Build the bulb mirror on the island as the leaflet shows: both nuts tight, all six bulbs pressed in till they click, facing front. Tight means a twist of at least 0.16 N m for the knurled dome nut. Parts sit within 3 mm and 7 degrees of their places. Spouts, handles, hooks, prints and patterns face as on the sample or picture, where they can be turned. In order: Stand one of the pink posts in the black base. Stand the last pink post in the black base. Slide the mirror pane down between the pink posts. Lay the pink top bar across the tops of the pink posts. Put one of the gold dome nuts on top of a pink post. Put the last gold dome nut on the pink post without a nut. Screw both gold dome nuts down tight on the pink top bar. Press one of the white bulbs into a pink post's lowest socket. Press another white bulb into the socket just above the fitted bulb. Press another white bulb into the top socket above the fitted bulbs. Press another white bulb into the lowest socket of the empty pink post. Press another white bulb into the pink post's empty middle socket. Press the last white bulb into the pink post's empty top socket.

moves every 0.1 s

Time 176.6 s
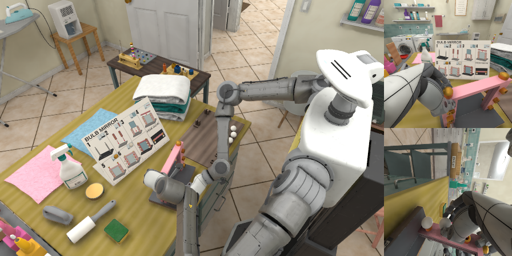C547 R481752388423557528466500406023t515530633i526569635m505569635r489546560e541679473 L464729395520584551593501463024t515471634i525432635m504432635r489453560e500685274

R494499503t500540482 Lt503458481
R496499502t500540482 Lt503458481
R499499501t500540482 Lt503458481
Rt500540482 Lt503458481
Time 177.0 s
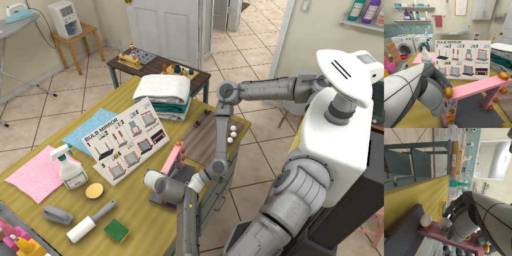C547 R478752389423557528466500406023t515530633i526569635m505569635r489546560e541679473 L464729395520584551593501463024t515471634i525432635m504432635r489453560e500685274

Rt500540482 Lt503458481
Rt500540482 Lt503458481
R499499502t499540482 L502501501t503458481
R495499503t499540482 L502503500t503458481e498498502
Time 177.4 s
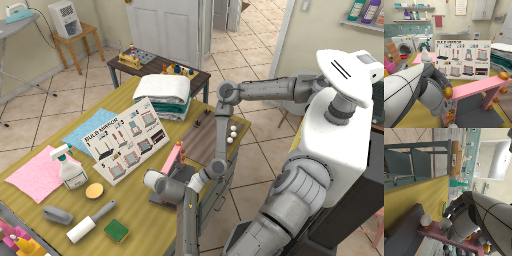C547 R478752389423557528466500406023t515530633i526569635m505569635r489546560e541679473 L464729395519584551593501463024t515471634i525432635m504432635r489453560e500685274

R493499504t499540482 L503504500t503458481e499499501
R493500503t499540482 L503506500t503458481e501503501
R490500505t499540482 L505507499t503458481
R486499507t499541482 L506509499t502459482m502522489
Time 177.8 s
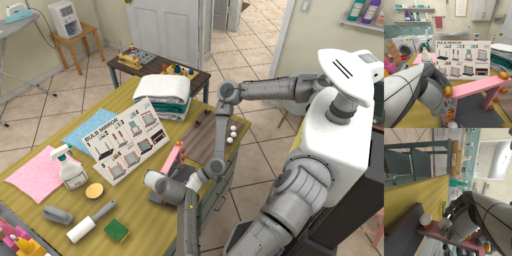C547 R476752389423558528466500406023t515530633i526568635m505569635r489546560e541679473 L464729395518584552593502464024t516469633i525429636m505429635r489453560e500684274

R483499508t505542481 L507509499t505460482m502522490
R481500510t505542481e498496499 L508508499t505461482
R480500510t505542481 L509508500t504463483
R481500510t505541482 Lt504465483
